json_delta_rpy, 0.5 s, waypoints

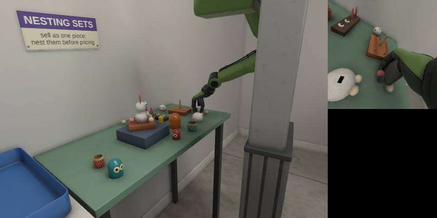R 289 -353 20, 0 0 -100, 94 -35 0, 18, tips 15 28 124, 24 61 126, 6 61 125, -10 40 63. Base. Camera -145 639 376, 54 -79 -29, -83 -55 -5

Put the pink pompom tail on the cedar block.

{"arm": {"position": {"x": 24.9, "y": 1.1, "z": 71.0}, "rotation": {"roll": -1.8, "pitch": -1.5, "yaw": 0.5}, "grip": 0.04, "thumb": {"thumb_x": 1.2, "thumb_y": 10.8, "thumb_z": -2.7}, "index": {"index_x": -1.0, "index_y": -7.1, "index_z": -2.0}, "middle": {"middle_x": 0.0, "middle_y": -4.1, "middle_z": -1.8}, "ring": {"ring_x": 0.0, "ring_y": 0.0, "ring_z": -5.1}}}
